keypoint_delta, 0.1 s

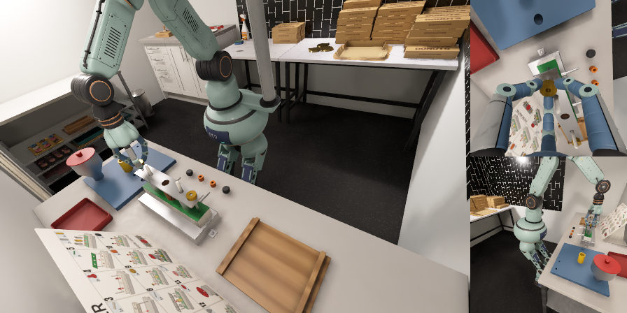R -393 415 517, 0 100 0, 100 0 3, 23, tips 0 -19 146, 17 10 146, -18 10 146. Base. Camera 1397, -11 65 75, 99 17 0

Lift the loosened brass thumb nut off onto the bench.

R501475501515500500485500498t500512494i485491492m516491492
